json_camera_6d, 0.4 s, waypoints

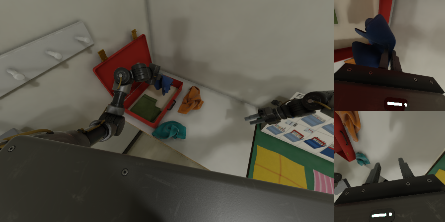R 495 59 672, -57 35 75, 81 43 41, 50. L -43 -230 721, 40 -24 89, 34 -86 -38, 8. Base. Head 10 58. Camera 1545, 0 -53 -85
{"right": {"position": [0.495, 0.059, 0.672], "rotation": [0.176, -0.835, 0.522, 0.805, 0.427, 0.411], "gripper": 0.050}, "left": {"position": [-0.043, -0.230, 0.721], "rotation": [-0.854, -0.452, 0.259, 0.338, -0.859, -0.385], "gripper": 0.008}, "base": [0.000, 0.000, 0.000], "head": [0.175, 1.013]}

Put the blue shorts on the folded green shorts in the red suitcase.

{"right": {"position": [0.494, 0.058, 0.672], "rotation": [0.176, -0.835, 0.522, 0.805, 0.427, 0.411], "gripper": 0.050}, "left": {"position": [-0.093, -0.245, 0.753], "rotation": [-0.867, -0.425, 0.260, 0.330, -0.881, -0.340], "gripper": 0.004}, "base": [0.000, 0.000, 0.001], "head": [0.180, 1.003]}
